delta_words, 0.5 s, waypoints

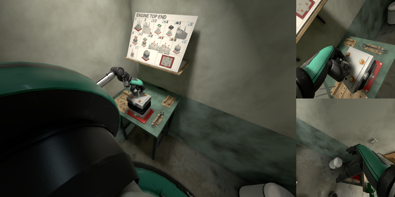R 579 147 -105, 0 100 0, 68 0 73, 96, tips 15 -12 123, 21 106 124, 4 106 125, -13 107 122, -28 104 102. L -68 471 519, 0 100 1, -90 0 -44, 0, tips 18 -35 106, 19 -56 108, 7 -45 63, -10 -42 56, -22 -41 51. Base. Head 43 45. Camera 680, 0 71 71, 100 0 0

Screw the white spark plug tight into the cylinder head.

R right 0 tipaway 0t500500500 L right 3 near 1 cw 59t500495498i501507496m500500500r500500500l501500501 B500500500 E501499
